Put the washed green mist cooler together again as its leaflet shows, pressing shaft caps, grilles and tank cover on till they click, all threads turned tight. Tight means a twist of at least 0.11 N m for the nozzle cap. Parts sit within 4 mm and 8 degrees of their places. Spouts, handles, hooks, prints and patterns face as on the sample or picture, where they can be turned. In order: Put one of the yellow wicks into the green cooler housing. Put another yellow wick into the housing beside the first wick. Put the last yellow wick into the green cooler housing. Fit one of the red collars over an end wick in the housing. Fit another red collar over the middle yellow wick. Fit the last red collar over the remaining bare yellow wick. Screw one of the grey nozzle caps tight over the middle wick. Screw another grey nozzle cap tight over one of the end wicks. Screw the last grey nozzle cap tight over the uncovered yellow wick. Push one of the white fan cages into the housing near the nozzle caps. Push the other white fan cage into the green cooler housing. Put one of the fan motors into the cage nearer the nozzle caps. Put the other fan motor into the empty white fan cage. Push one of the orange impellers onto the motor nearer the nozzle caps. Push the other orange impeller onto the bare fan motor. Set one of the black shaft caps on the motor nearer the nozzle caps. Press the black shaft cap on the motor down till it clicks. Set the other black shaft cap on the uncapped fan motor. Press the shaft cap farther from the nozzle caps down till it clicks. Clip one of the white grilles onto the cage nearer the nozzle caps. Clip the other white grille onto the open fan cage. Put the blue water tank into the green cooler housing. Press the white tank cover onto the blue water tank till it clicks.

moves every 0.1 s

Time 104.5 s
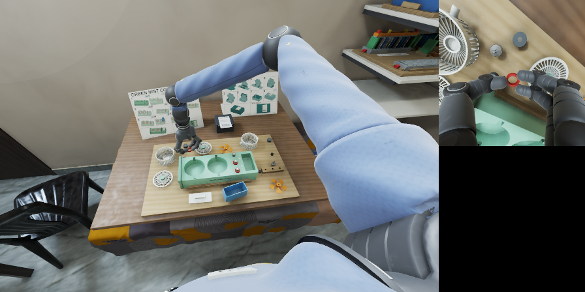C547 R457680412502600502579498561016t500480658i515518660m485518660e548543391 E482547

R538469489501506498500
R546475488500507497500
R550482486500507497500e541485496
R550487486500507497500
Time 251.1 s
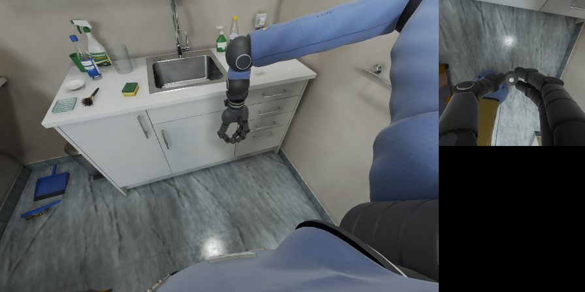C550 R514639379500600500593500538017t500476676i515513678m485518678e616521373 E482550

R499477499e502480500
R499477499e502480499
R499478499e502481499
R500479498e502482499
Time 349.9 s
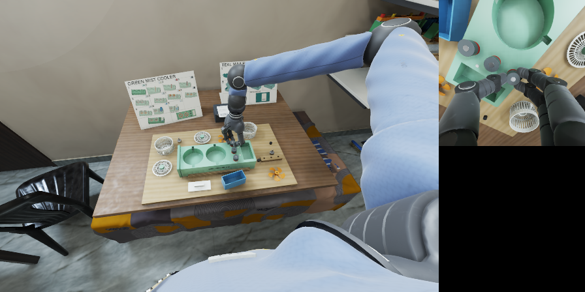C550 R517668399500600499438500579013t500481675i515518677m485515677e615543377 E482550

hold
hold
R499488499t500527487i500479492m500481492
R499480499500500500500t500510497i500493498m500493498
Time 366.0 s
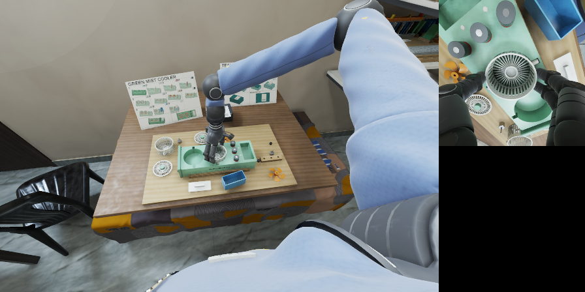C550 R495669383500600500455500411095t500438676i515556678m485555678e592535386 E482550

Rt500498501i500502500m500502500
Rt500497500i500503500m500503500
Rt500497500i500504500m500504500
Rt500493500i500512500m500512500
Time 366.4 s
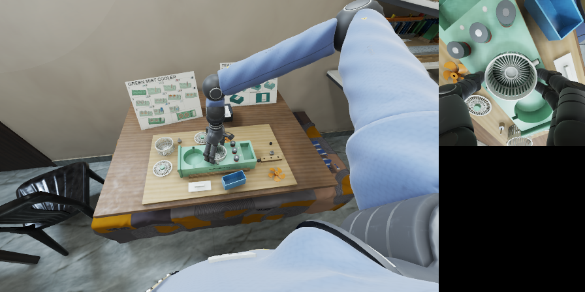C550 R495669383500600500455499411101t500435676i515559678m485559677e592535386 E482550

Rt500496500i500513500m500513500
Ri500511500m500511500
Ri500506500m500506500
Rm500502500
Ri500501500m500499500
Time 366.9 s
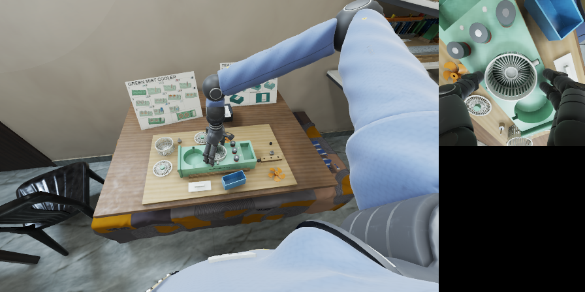C550 R495669383500600500455500411117t500432676i515571678m485571678e592535386 E482550

Ri500499500m500497500
R499494499i500498500m500496500
R499489499i500497500
R500488499i500496500
R500490499
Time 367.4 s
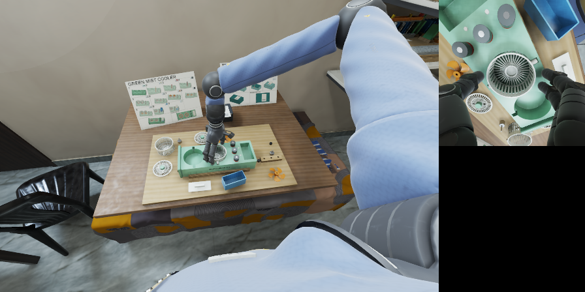C550 R495666383500600500455500411114t500432676i515569678m485567678e592533385 E482550

R499494499e500495499
Rt500501500e498497500
hold
hold
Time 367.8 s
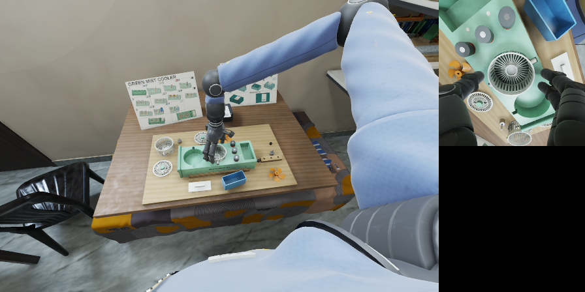C550 R495665383500600500455500411113t500432676i515567678m485567678e592532385 E482550

hold
hold
R499496499
R499493499
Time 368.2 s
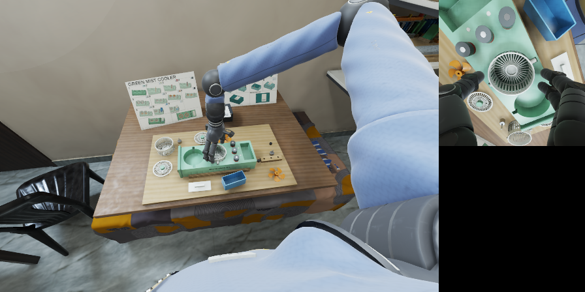C550 R495665383500600500455500411113t500432676i515567678m485567678e592532385 E482550

R499493499
R499494499
hold
hold
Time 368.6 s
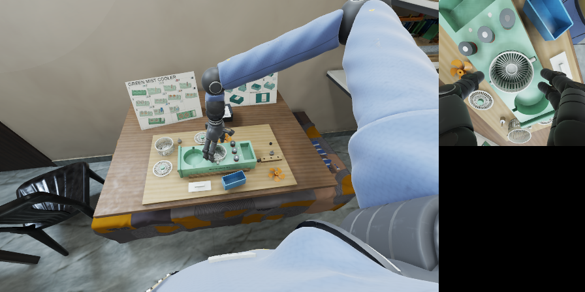C550 R495663384500600500455500411113t500432676i515567678m485567678e592531385 E482550

hold
Rt500508500i500491500m500491500
Rt500511500i500487500m500487500
Rt500510500i500487500m500487500
Rt500506500i500494500m500494500
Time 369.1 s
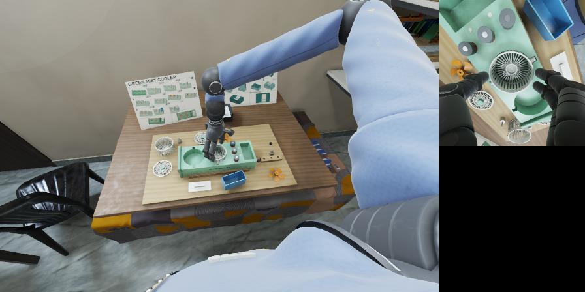C550 R495663383500600500455500411090t500443676i515555678m485555678e592531385 E482550

Rt500504500i500494500m500494500
Rt500505500m500495500
Rt500498500
Rt500513499i500486499m500486499
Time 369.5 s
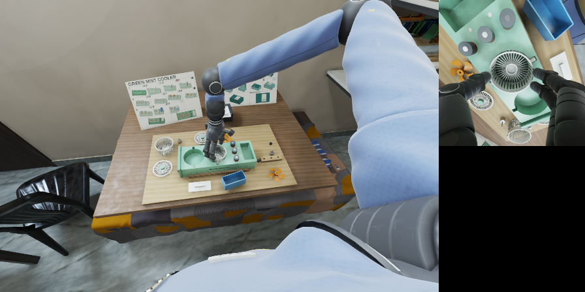C550 R495663383500600500455500411082t500445676i515550678m485550678e592531385 E482550

Rt500504500i500497500m500497500
Rt500516499i500491500m500491500
R500500498t500497501i500506501m500506501
R500503498
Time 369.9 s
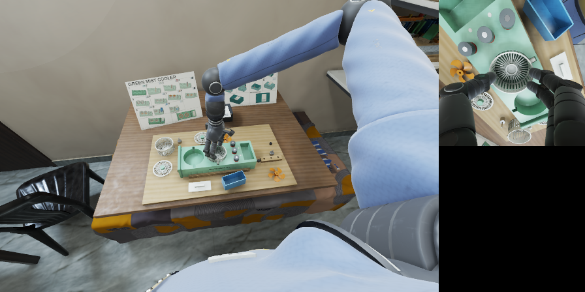C550 R495664383500600500455500411068t500454677i515545678m485545678e592531385 E482550

R500506499
R499507499t500497500
R499508499i500502500m500503500
R499510499t500498500
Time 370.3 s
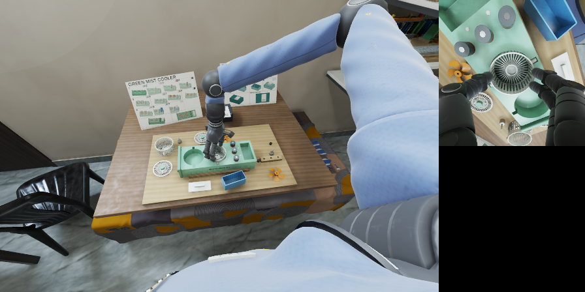C549 R495666384500600500455500411076t500450677i515549678m485549678e592533386 E482550

R500511499t500498500i500502500
R500510499
R500509499
R500509498t500498500m500502501
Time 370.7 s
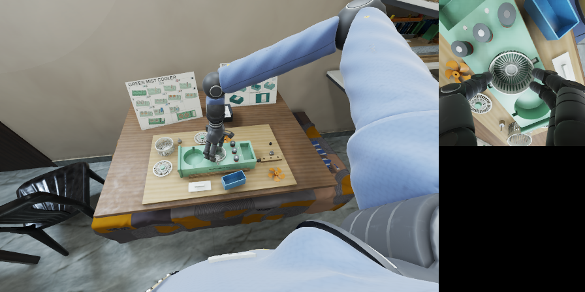C549 R494668384499600499455498411077t500449677i515549677m485549677e592534386 E482550

hold
hold
R500506498i500503502m500503502
R500502498
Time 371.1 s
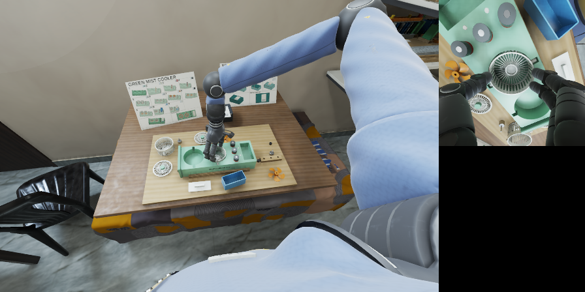C549 R494667384499600498455498411077t500449676i515549678m485549678e593534386 E482550

R500497498
R500493497i500503501m500503501
R500491497i500501500
R499491498t500501500i500499499m500499499
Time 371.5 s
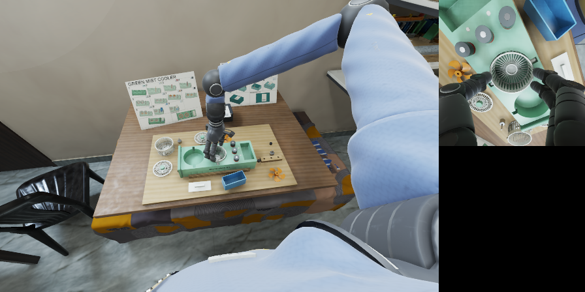C550 R495665383500600500455500411081t500448677i515551679m485551679e593533385 E482550

hold
R499497499
hold
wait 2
R496496499t500492500i500508500m500508500
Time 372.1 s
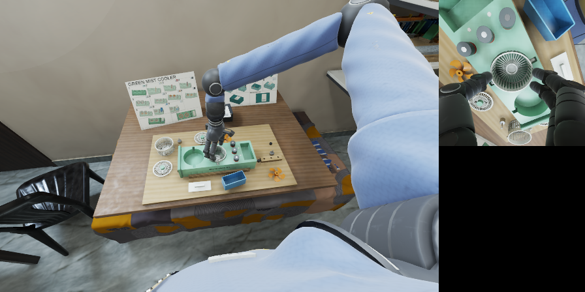C550 R495664383500600500455500411079t500449677i515550678m485550678e593532385 E482550

R491493501t500483500i500517500m500517500e492495501
R481492504t500484500i500516500m500516500
R471493507
R460495510500498500500
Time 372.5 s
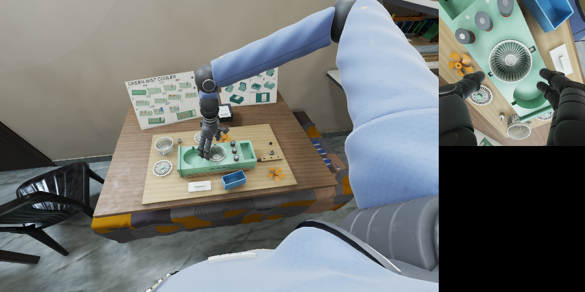C550 R487661386500600500455500411111t500432677i515566678m485566678e585530387 E482550

R454497512500497500500
R451498513501497500500t500499500e453501508
R451498513501497500500e453500506
R450499513501497500500e451501504
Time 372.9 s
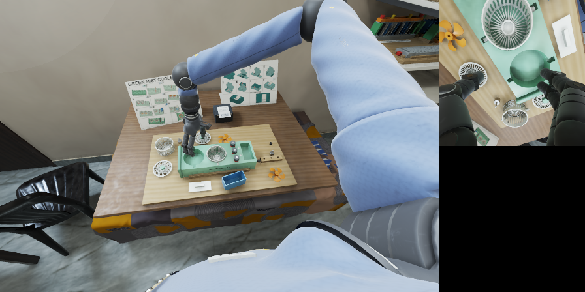C550 R467661391500600500459500409113t500431677i515567678m485567678e565530390 E482550

R449500512501497500500
R450500513501497501500
R450501513500497501500
R451502513501497500500
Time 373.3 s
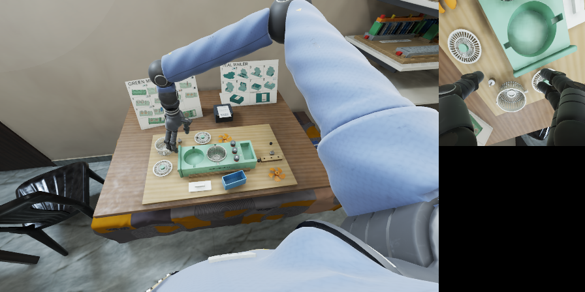C550 R446662398500600499463499407113t500431677i515567678m485567678e545532391 E482550

R452502512501497500500e453507496
R455503511501497501500e457507495
R462505509501498501500e461507494
R470506507e470510495
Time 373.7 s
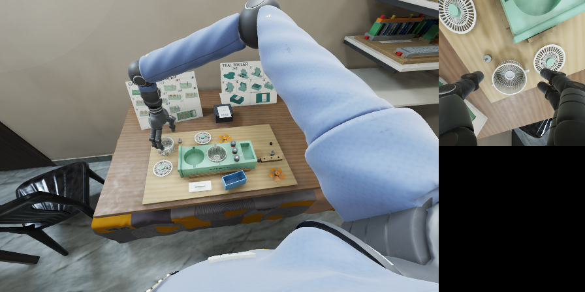C550 R427664403500600499467500406113t500431677i515567678m485567678e526534388 E482550

R478506505
R486506503
R493505501
hold
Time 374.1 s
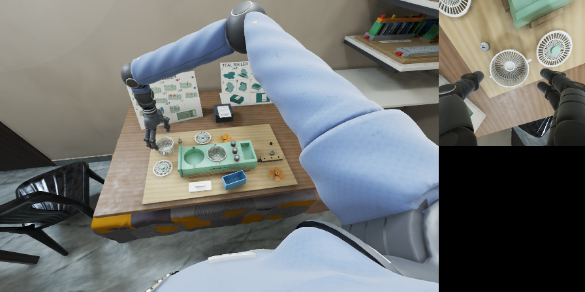C550 R420666405500600500467500406113t500431677i515567678m485567678e519537387 E482550

hold
hold
hold
hold
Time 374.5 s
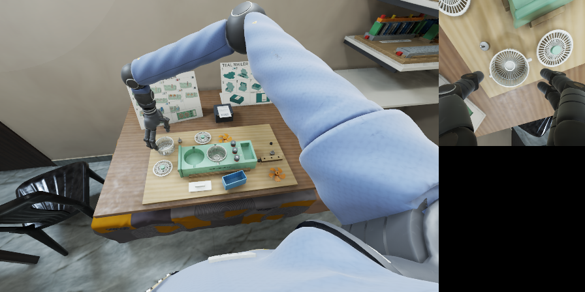C550 R420667405500600500467500406113t500431677i515567678m485567678e519537387 E482550

R500503500
R502508500
R502514500
R502518500
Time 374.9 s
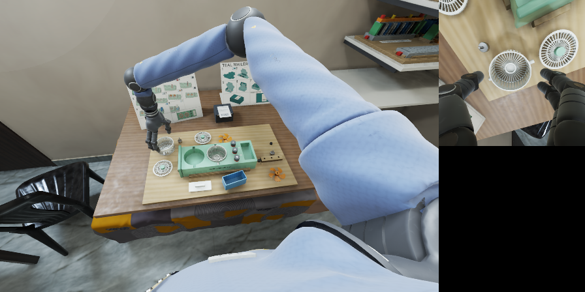C550 R421670405500600500467500406113t500431677i515567678m485567678e519539388 E482550

R501518500
R500515499
R499510499
R499505499
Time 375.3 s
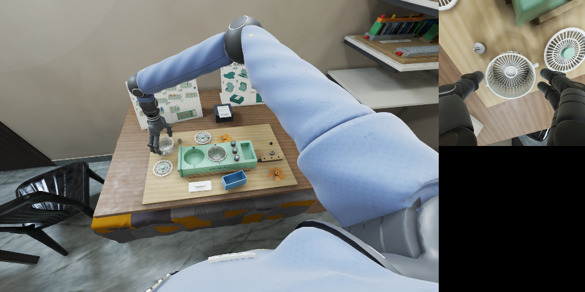C550 R421678406500600500467500406113t500431677i515567678m485567678e518544388 E482550

hold
R500500498
hold
hold
Rt500505500i500496500m500496500
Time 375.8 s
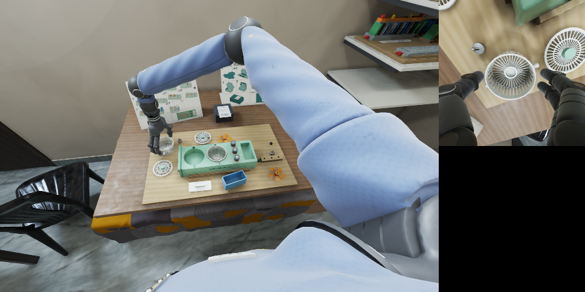C550 R421678405500600500467500406113t500431677i515567678m485567678e518545388 E482550

Rt500513500i500488500m500488500
Ri500488500
Rt500505500i500488500m500488500
Rt500494500i500500499m500499500
